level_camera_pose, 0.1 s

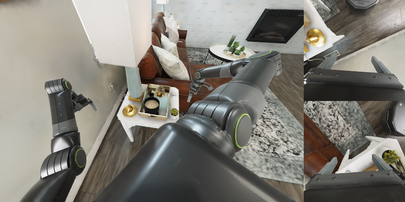R 322 589 555, 0 100 0, -66 0 -75, 110. L -380 488 312, 0 100 0, -66 0 -75, 110. Camera 1369, 0 76 65, 100 0 0
R581647389500600500434500425110 L405622328500600500434500425110

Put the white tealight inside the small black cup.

R580650389500600500434500425110 L405624328500600500434500425110
